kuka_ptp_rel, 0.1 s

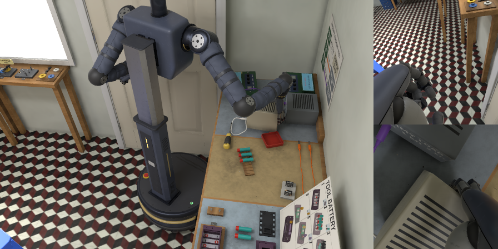R joints -34 52 25 102 66 -88 65, 269 -466 107, -25 70 -67, 22 -64 -74, 96, tips 15 -36 106, 19 137 100, 2 139 102, -14 137 100, -31 124 84. L joints -56 4 4 134 -35 -94 149, 93 388 86, 28 32 -91, 74 -67 0, 11, tips 17 -28 106, 18 -66 108, 7 -43 74, -10 -40 66, -21 -39 60. Torso joints 838. Base. Camera -1008 -1030 1311, 55 48 -68, 61 -79 -7

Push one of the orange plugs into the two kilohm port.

R: PTP_REL {A1 -0.06, A2 -0.24, A3 -1.15, A4 1.77, A5 -0.55, A6 0.33, A7 1.94}
R: SET_index({index_x 0.5, index_y -1.9, index_z 0.7})
R: SET_middle({middle_x 0.0, middle_y -2.0, middle_z 0.7})
R: SET_ring({ring_x 0.4, ring_y -1.4, ring_z 0.6})
R: SET_little({little_x -0.1, little_y 0.5, little_z -1.2})
L: PTP_REL {A1 -0.06, A2 -0.06, A3 -0.13, A4 0.03, A5 -0.18, A6 -0.02, A7 0.08}
L: GRIP(11.8)
